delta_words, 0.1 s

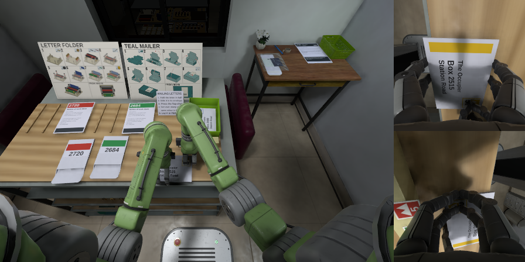R -28 680 319, 0 98 -20, 0 -20 -98, 0, tips 18 -7 146, 18 6 146, -18 6 147, -18 -7 145. L -138 691 288, -6 100 0, 0 0 100, 115, tips 18 67 147, 18 -64 147, -18 -64 147, -18 66 147. Base. Head 0 55. Camera 724, 0 82 57, 100 0 0

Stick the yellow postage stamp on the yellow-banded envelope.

R down 11 near 2 tipnear 1 open 1t500503499i500496498m500494497r500503500 L up 1 tipaway 0 close 15t500485503i500521503m500527502r500475503 B500500500
